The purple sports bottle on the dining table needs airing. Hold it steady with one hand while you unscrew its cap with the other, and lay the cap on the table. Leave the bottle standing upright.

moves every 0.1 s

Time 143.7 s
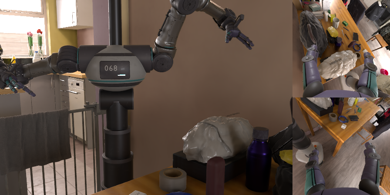C510 R403532471577557470488468406083t500450596i508549597m492549597e368524537 L585493504507561421404482479083t500550596i508451597m492451597e536455511

hold
L500501500501500500500
L498504498503501502500
L495509496508503506500e499502496
L492516494514505509500e498502493
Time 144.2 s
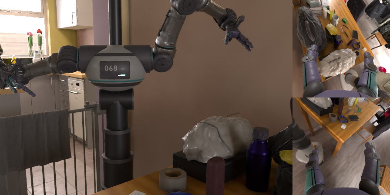C510 R403532471577557470488468406083t500450596i508549597m492549597e368524537 L584495503503565424404480479083t500550596i508451597m492451597e536455510

L489522494520506511500e498504489
L487527495526507512500e497506485
L485529497532509512500e496507483
L485530501537510511500e495509481
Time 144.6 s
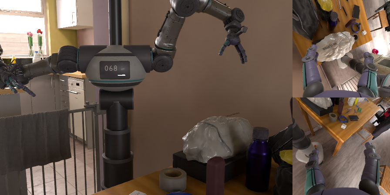C510 R403532471577557470488468406083t500450596i508549597m492549597e368524537 L579507502483588455406472480083t500550596i508451597m492451597e534457504

L488529506542512508500e495511479
L492526509546514503500e494514477
L499521510548517498500e493515476
L507515507548521493500e492517477
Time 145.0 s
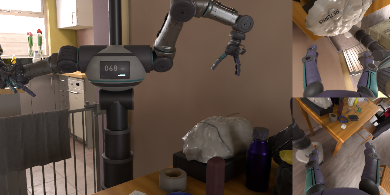C510 R403532471577557470488468406083t500450596i508549597m492549597e368524537 L575518506477595523404480483083t500550596i508451597m492451597e532463494

L515510501546526489500e492519477
L521508491541531485500e490521477
L524508478536535483500e489522479
L524511465530539484500e489523481
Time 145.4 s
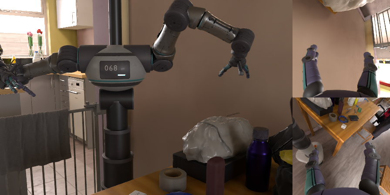C510 R403532471577557470488468406083t500450596i508549597m492549597e368524537 L584522503518563575402503522083t500550596i508451597m492451597e528472485

L521516453523541486500e490524482
L515522445517542488500e489523484
L506527441511542492500e490521487
L497532440507539496500e490520489
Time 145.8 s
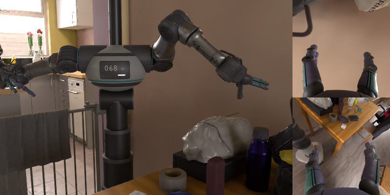C510 R403532471577557470488468406083t500450596i508549597m492549597e368524537 L591531480572536560434506575083t500550596i508451597m492451597e523482478

L489534444505535500500e491519491
L484534451503531502500e492515494
L481531459501527504500e493513495
L481526468500521504500e494511496
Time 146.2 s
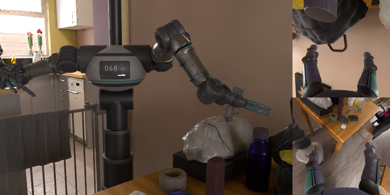C510 R403532471577557470488468406083t500450596i508549597m492549597e368524537 L584546457591535522476501597083t500550596i508451597m492451597e520489475

L484520477500515504500e495509497
L490513486500509503500e497506498
L495506494500504501500e498503499
hold
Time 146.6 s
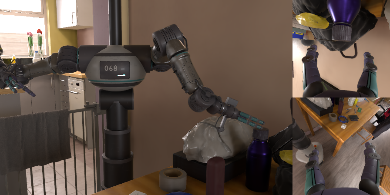C510 R403532471577557470488468406083t500450596i508549597m492549597e368524537 L579552450592539508491500600083t500550596i508451597m492451597e518492474

hold
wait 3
L501499501
hold
hold
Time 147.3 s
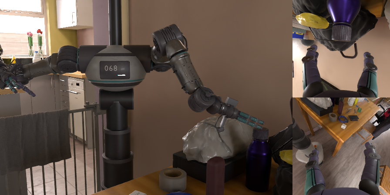C510 R403532471577557470488468406083t500450596i508549597m492549597e368524537 L579552451592539508491500600083t500550596i508451597m492451597e518492474

L501502500
L504512500500501500500t500498501i500501501m500501501
L508525501t500493503i500506502m500506502
L512536502t500499500i500501500m500501500
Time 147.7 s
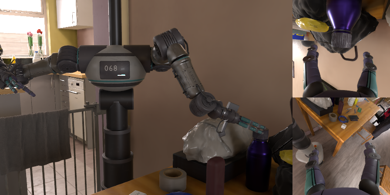C510 R403532471577557470488468406083t500450596i508549597m492549597e368524537 L581557451592539508492500600083t500548597i508452598m492452598e519497473

L514543502t500498501i500502501m500502501
L513542501t500488502i500509502m500509502
L511537501t500500499i500501499m500501499
L508528501t500501498i500501498m500501498
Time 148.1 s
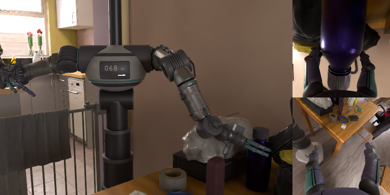C510 R403532471577557470488468406083t500450596i508549597m492549597e368524537 L587575451592539508492500600071t500541599i508458599m492458599e525514473

L506519501t500503497i500499498m500499498
L503510501t500499499i500502499m500502499
Lt500496499i500504499m500504499
Lt500495500i500504500m500504500
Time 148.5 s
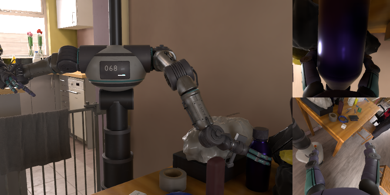C510 R403532471577557470488468406083t500450596i508549597m492549597e368524537 L588580451592539508492500600070t500541596i508460597m492460597e527519474

L500499500i500505500m500505500
Lt500497500i500505500m500505500
Lt500502500i500501500m500505500
Lt500494501i500505501m500505501
Lt500479500i500515500m500514500
